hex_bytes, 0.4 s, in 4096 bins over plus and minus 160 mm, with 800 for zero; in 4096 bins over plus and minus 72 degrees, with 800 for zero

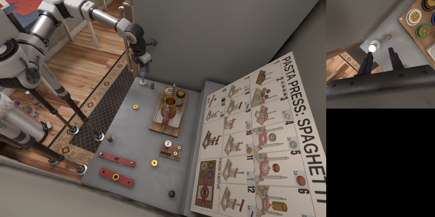R -69 591 650, 14 98 14, 69 0 -72, 41. Camera 753, 5 84 54, 100 -6 0

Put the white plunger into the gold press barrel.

80D6B6941806816802A15
